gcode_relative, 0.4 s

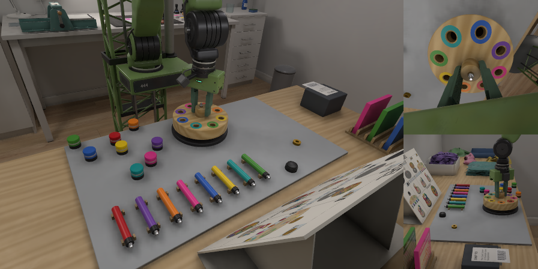R 675 -78 73, 0 1 -100, -87 -49 0, 34. Base. Camera 1202 -453 442, -66 48 -57, 55 83 6

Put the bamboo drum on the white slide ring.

G91 G1 X0.0 Y0.0 Z-3.9 A0.0 B0.0 C0.0 S0.3
